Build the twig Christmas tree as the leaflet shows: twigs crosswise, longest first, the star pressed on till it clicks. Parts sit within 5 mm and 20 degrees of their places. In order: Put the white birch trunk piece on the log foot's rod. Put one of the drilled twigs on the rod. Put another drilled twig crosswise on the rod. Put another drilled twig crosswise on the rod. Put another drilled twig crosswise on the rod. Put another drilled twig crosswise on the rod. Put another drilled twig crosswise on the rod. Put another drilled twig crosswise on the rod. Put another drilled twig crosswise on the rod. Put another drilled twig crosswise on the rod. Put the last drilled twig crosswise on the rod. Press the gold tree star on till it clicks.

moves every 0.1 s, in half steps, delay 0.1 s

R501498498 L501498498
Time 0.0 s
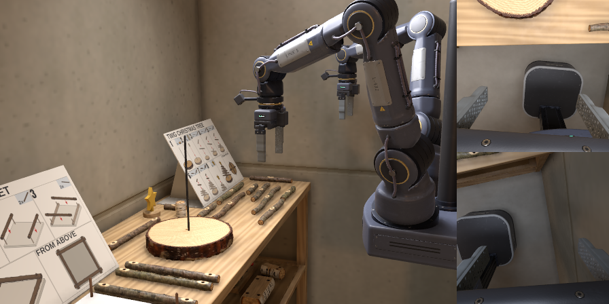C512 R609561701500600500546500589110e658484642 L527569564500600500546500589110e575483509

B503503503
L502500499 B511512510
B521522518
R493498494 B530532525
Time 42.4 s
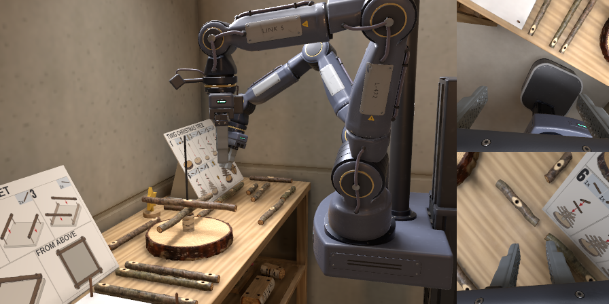C512 R495600664471593479443500582031e574505653 L496551489500600500495500600110e571483469

R519532592500462500500
R515534585500464500500
R512536578502464501500
R513540576502462501500
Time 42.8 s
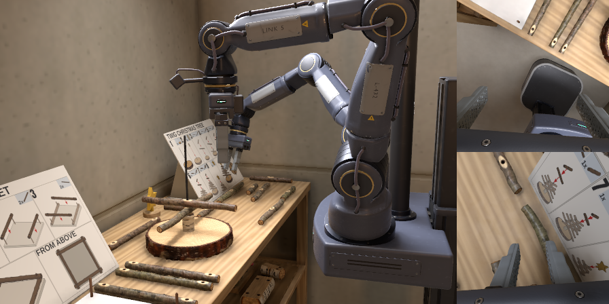C512 R498607684477593472423500564031e570520664 L496551489500600500495500600110e571483469

R510544565500464500500
R508552554500466500500
R505552535502474501500
R506546518502482501500
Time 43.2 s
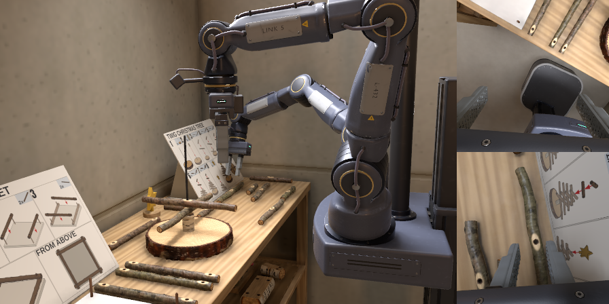C512 R500618698486593467409501541031e564538669 L496551489500600500495500600110e571483469

R503524505502490501500
hold
R501498498
hold
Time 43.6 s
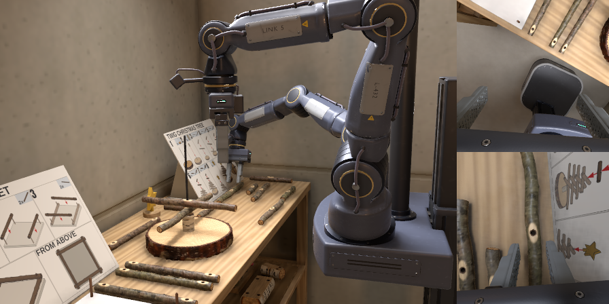C512 R500623699488593466406500535031e563541669 L496551489500600500495500600110e571483469

hold
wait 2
R499496496
hold
hold
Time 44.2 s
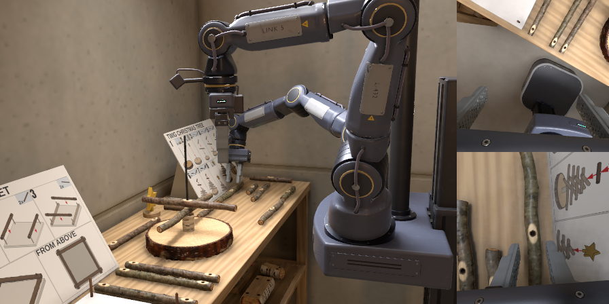C512 R500622699488593467406500535031e563541669 L496551489500600500495500600110e571483469

hold
R502516499500502500500
R501534498
R501544498500504500500
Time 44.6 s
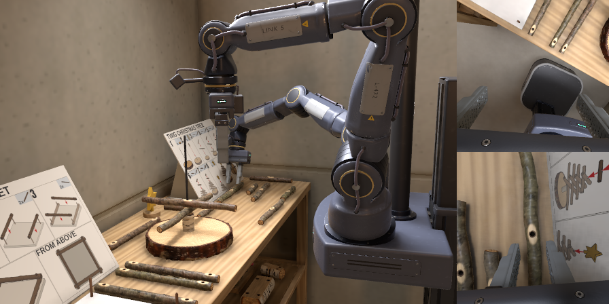C512 R500626699488593467407500536031e562543670 L496551489500600500495500600110e571483469

R501540498499504502469
R501524498
R501508498
R501500498
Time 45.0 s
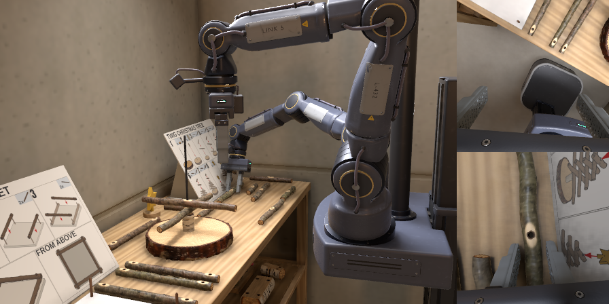C512 R500632699486593466407500538031e562547670 L496551489500600500495500600110e571483469

hold
hold
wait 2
R500466494
R497434487
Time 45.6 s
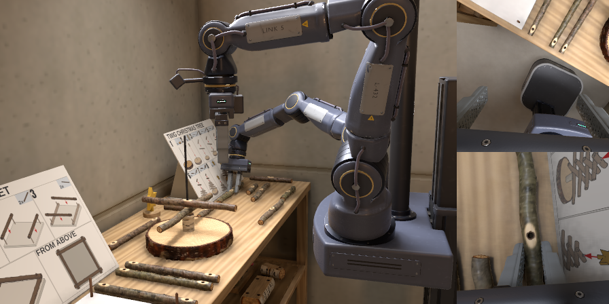C512 R500632699486593466407500537020e562547670 L496551489500600500495500600110e571483469

R489416464
R479422439
R471434422
R466444410
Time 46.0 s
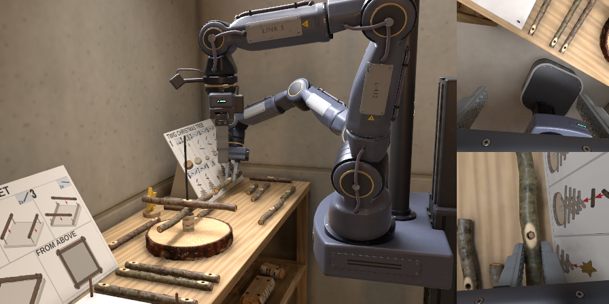C512 R496616690486593467407500537020e564530666 L496551489500600500495500600110e571483469

R464446408
R466444410500502500500
R465438412
R466434417
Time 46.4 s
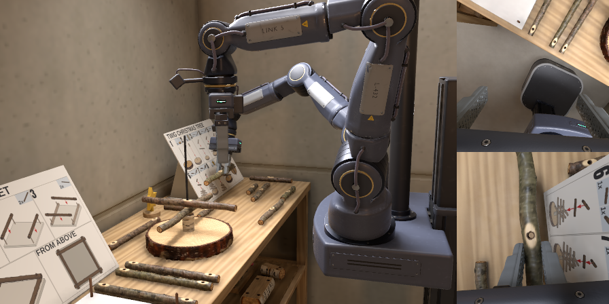C512 R489606672486593467408500538020e563521660 L496551489500600500495500600110e571483469

R468432419
R467430421
R467426423
R468426427
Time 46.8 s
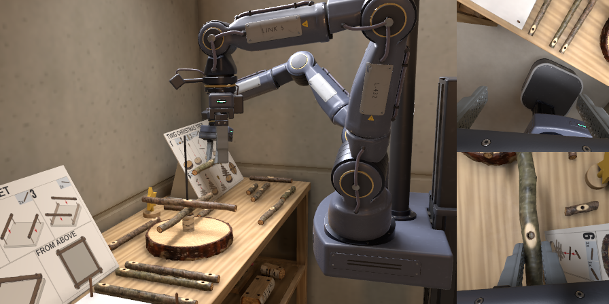C512 R481589653486593467408500538020e561510651 L496551489500600500495500600110e571483469

R468424427
R469424430
R470424428
R471426424
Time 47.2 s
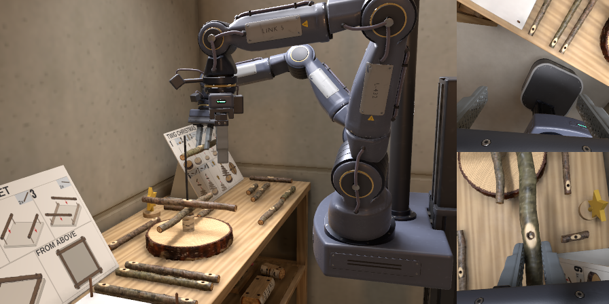C512 R474573637486593467408500538020e558505643 L496551489500600500495500600110e571483469

R474432421
R475432417
R477440413
R480446410498502499500
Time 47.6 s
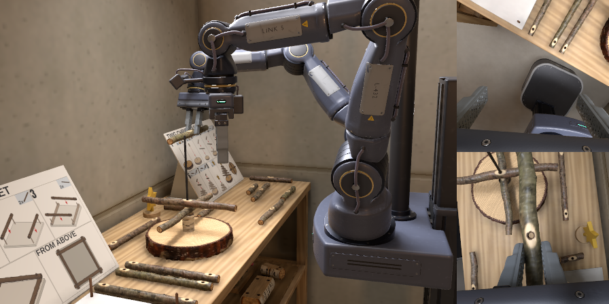C512 R467558619486593467408500538020e554502635 L496551489500600500495500600110e571483469

R483450402
R487458401
R492466398
R494474405
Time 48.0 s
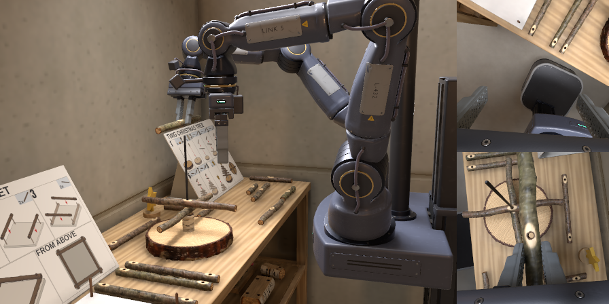C512 R464549601486593467408500539020e550501627 L496551489500600500495500600110e571483469

R498482423
R499488442
R502494469
hold
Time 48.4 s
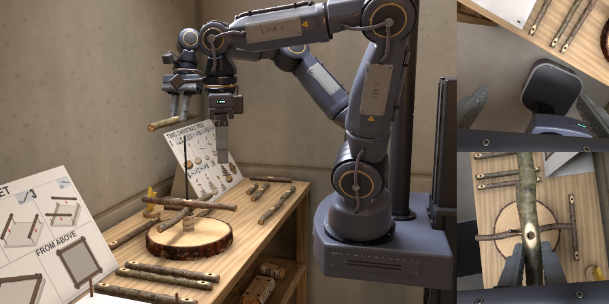C512 R463545584486593467408500539020e547500620 L496551489500600500495500600110e571483469

hold
hold
hold
hold
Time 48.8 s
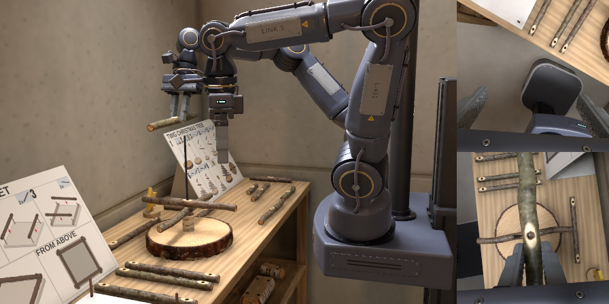C512 R463545582486593467408500539020e547500619 L496551489500600500495500600110e571483469

hold
R503498503
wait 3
R525508490
R542520482
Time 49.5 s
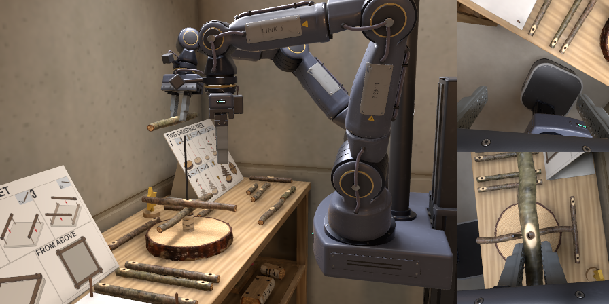C512 R463545583486593467408500539020e547500619 L496551489500600500495500600110e571483469

R539526486
R523528492500502500500
R509528498
R504528501
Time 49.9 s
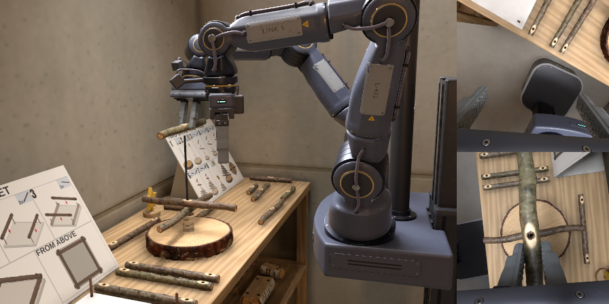C512 R470551580486593467408500540020e553496622 L496551489500600500495500600110e571483469

R504542501
R502560501
R502582501
R502596501
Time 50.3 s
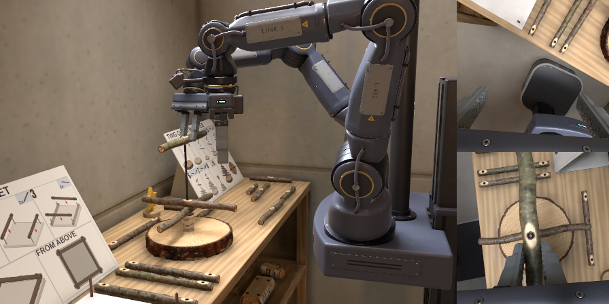C512 R470563580486593467408500540020e551498623 L496551489500600500495500600110e571483469

R504604501
R504602501
R504598501
R502584501
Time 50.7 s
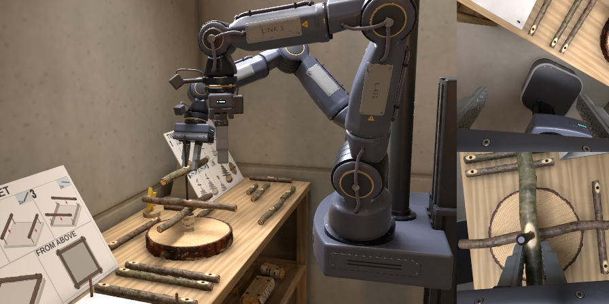C512 R470586580486593467408500540020e546503625 L496551489500600500495500600110e571483469

R502566501
R502542501500500500518
R504522501
R502508501
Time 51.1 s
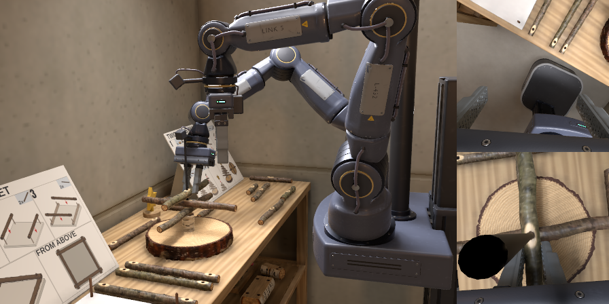C512 R470599580486593467408500540022e542507626 L496551489500600500495500600110e571483469

hold
hold
hold
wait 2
R510470515
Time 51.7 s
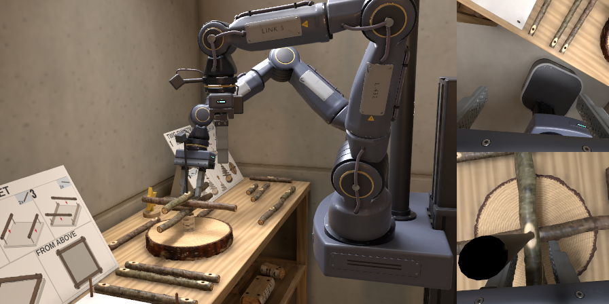C512 R470599580486593467408500540038e542508626 L496551489500600500495500600110e571483469

R520446532
R537444557
R550460575500498500500
R562474587
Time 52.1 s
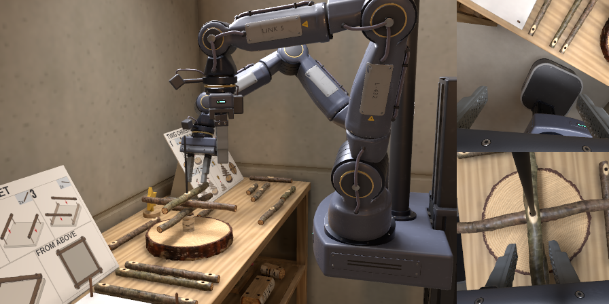C512 R477589591486593467408500540038e553501632 L496551489500600500495500600110e571483469

R567490584
R574506580
R577520570
R583532561
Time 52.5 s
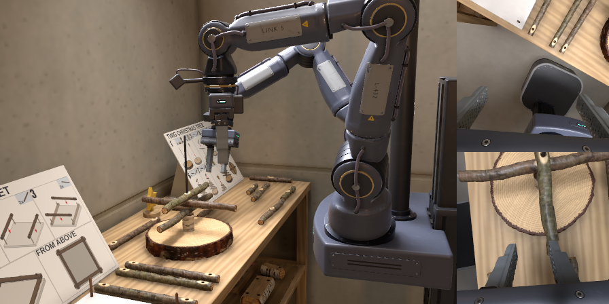C512 R492590608486593467408500539038e568497639 L496551489500600500495500600110e571483469

R585540556500498500500
R585544554
R582546551
R581546555
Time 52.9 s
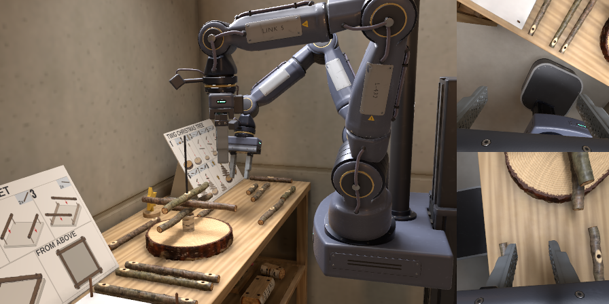C512 R510600620486593467408500538038e579495644 L496551489500600500495500600110e571483469

R580544558
R577542562501498498500
R574544563
R567550559
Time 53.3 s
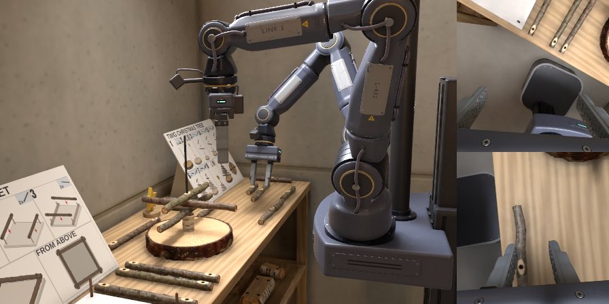C512 R524608632486593466407500538038e585496647 L496551489500600500495500600110e571483469

R558558553
R536556534
R520548518502500501500
R509526506
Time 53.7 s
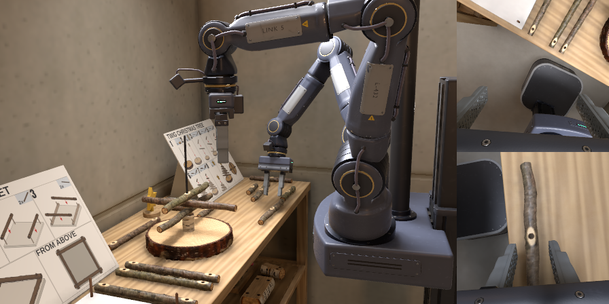C512 R534620641487593466407500538038e587501653 L496551489500600500495500600110e571483469

hold
R501498498
hold
hold
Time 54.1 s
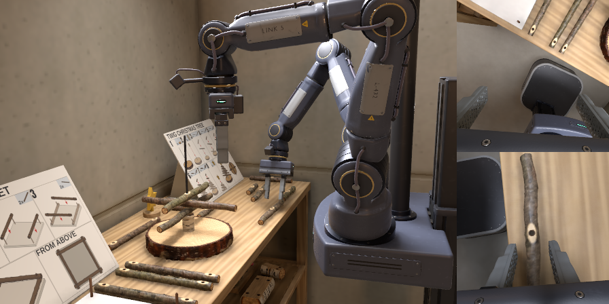C512 R535623642486593467407500538038e587503655 L496551489500600500495500600110e571483469

hold
hold
R499498498
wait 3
R502516499500498500500
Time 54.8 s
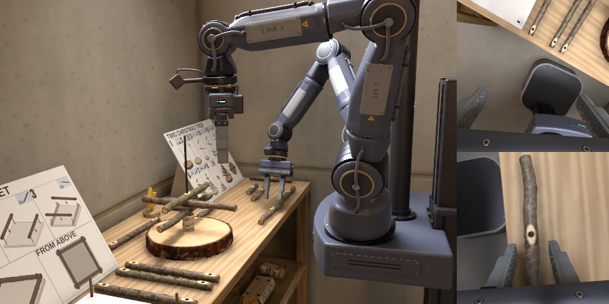C512 R534622642487593467407500538038e586503655 L496551489500600500495500600110e571483469

R504534499
R505542497500498500500
R503538497500498500462
R501526496
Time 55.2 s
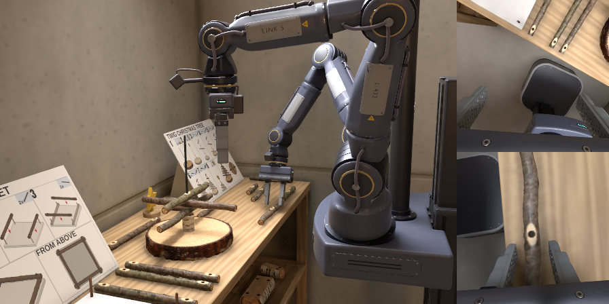C512 R535629641487593467407500536038e584507658 L496551489500600500495500600110e571483469

R502512499
hold
hold
hold
